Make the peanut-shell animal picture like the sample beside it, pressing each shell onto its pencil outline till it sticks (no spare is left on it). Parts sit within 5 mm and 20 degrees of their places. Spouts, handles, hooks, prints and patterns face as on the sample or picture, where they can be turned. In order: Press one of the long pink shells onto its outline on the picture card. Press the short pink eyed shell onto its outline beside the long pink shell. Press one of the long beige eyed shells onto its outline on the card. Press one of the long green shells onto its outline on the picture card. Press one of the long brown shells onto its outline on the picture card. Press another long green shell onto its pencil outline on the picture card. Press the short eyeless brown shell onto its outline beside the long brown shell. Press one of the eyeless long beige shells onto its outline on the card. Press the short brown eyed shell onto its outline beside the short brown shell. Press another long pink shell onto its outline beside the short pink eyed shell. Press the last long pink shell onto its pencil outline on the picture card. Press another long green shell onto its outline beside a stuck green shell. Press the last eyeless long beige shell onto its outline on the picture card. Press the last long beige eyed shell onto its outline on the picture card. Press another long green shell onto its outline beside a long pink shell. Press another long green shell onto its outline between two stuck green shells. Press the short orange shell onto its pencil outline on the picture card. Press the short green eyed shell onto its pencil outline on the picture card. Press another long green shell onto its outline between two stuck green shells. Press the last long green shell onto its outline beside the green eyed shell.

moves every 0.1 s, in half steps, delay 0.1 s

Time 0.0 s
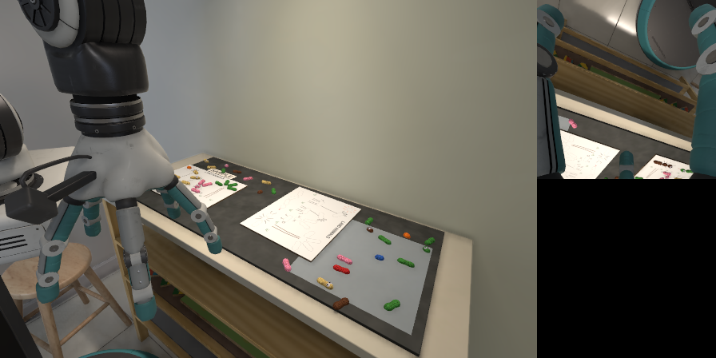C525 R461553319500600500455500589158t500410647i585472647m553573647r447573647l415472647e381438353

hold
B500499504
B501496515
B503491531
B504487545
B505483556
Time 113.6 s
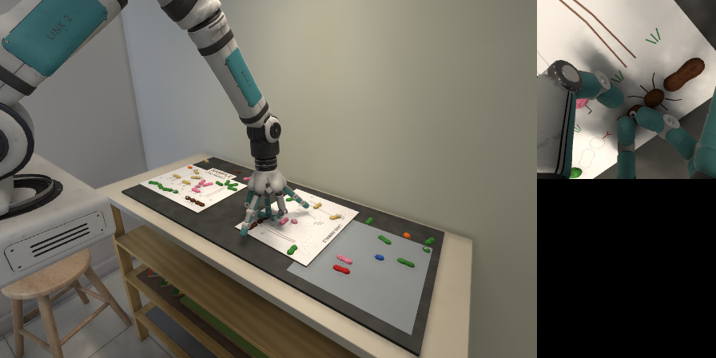C525 R502606417509599490437514576019t500482633i613463629m510514631r490513632l387463629e447464384

R499508498
Rm501502502r500502501l497499497
Rm500502503r499503502l496499496
Rl496499496
Rm500503504l496499496
Rr499504503
R500498496m501503505l496499496
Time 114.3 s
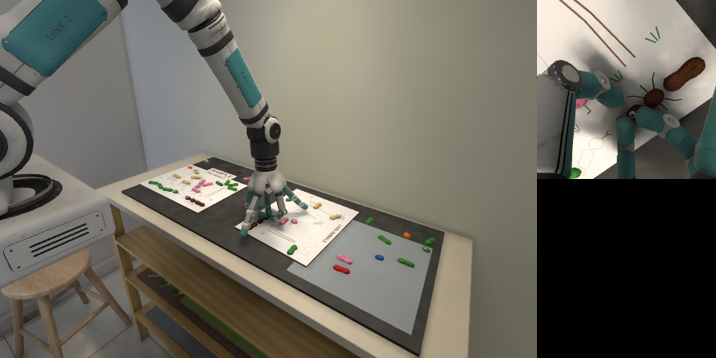C525 R502606417509599490437513576018t500482633i613463629m510513631r490513631l390464632e447464384

R499488498m501504505
R495478512500504500500r499503503l496499496
R490470533500510500500r500499500
R483472564501520502500m500499498
R474480594502528504500r501498498
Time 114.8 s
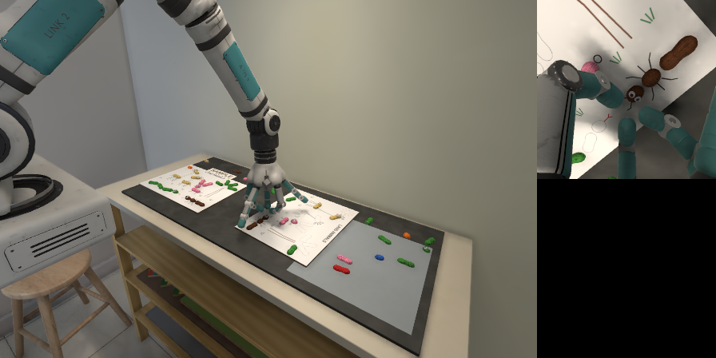C525 R500600424507599489443513581022t500482633i613463629m511517635r489516634l389464631e444463386

R471490609505530504500l497499497
R471496614505532504500m500499499
R471498614505532504500
R471498614505532502500l498499498
R470500612505532502500
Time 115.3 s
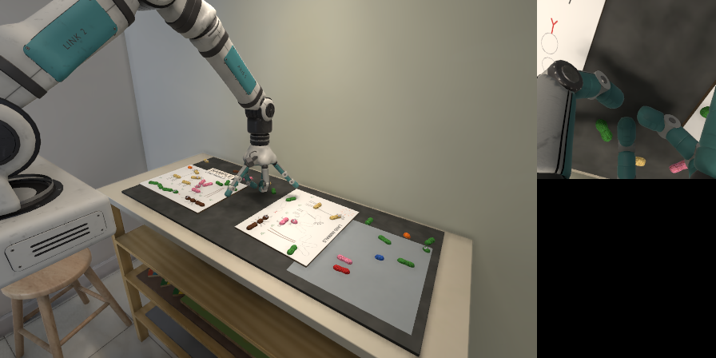C525 R493599455501600491469509595021t500482633i613463629m511515633r489515633l388464630e442472399

R470500612506534503500l499499499
R471506609506532503500
R473512601505530502500l501500500
R481518574505522502500
R488518545504512500500
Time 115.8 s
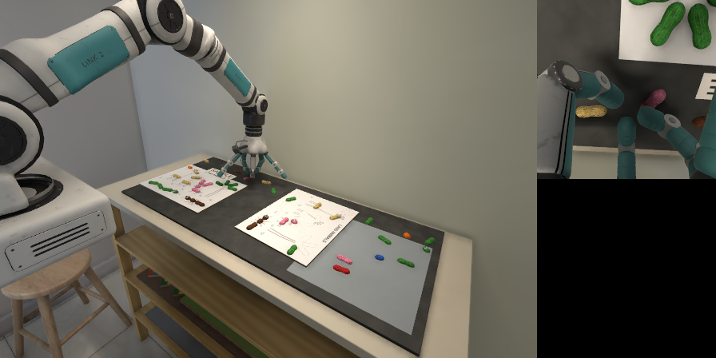C525 R485602483497600495496505600021t500482633i613463629m511515633r489515633l388464630e440487412

R496512518504506500500
Rl499500500
Rl500500501
Rl500500501
R499498498500498500500
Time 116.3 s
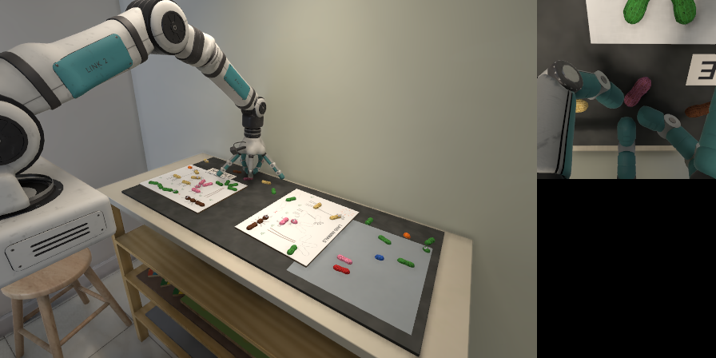C525 R485604486498600497499503600021t500482633i613463629m511515633r489515633l387463629e440489413

R501502502500494500500
R503508505500488500500l499500499
R504512507500484500500
R502512508500484500500
R500510504500490500500
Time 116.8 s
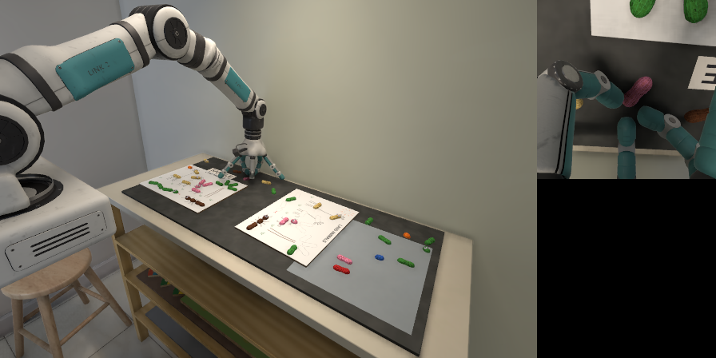C525 R485606488498600496488504599021t500482633i613463629m511515633r489515633l388464630e440492415

R500512500500496500500l498499498
R502508499
R501506497
Rl500500499
hold
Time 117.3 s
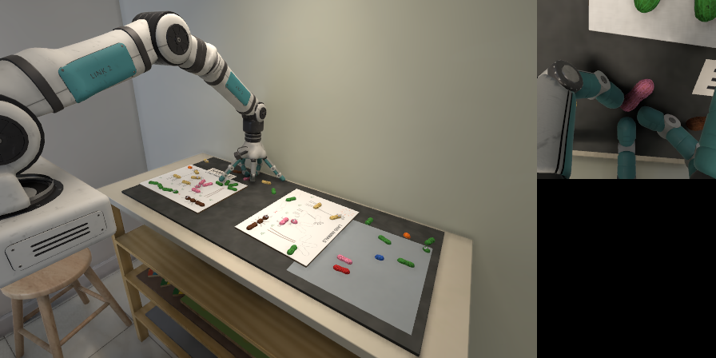C525 R485609488498600496486504599020t500482633i613463629m511515633r490515632l387463629e441494416

hold
Rt500504500m498497500r502497500
Rt500505500m497496500r503496500
Rt500505500m497496500
Rt500501499i500500501m499499499r501499499l497499497
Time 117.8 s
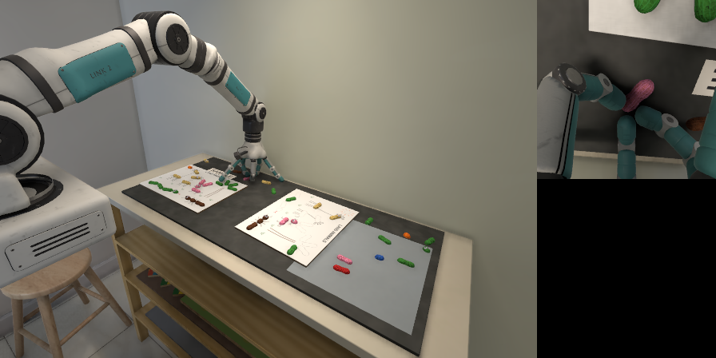C525 R485609488498600496486504599013t500486633i613463629m509512633r492512632l391465632e441494416

Rt500502498i496501503m499498498r501499499l499500499
Ri495502505m498498498r501499499l500500499
Rt500502499i496501504l501500500
hold
Rm499497499
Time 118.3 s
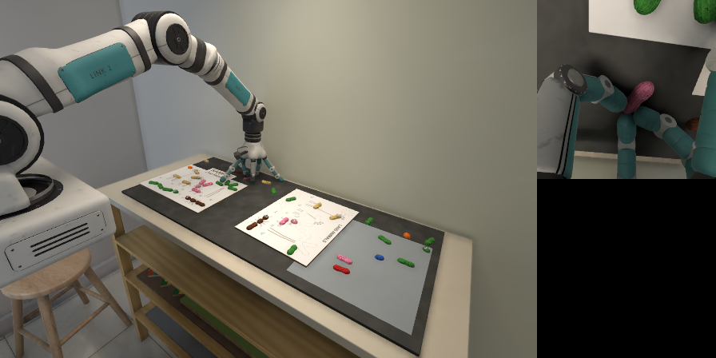C525 R485609488498600496486504599012t500486632i609464633m508513633r493510631l392465634e441494416

Ri499501501l500499500
hold
hold
R501492497
R503480496
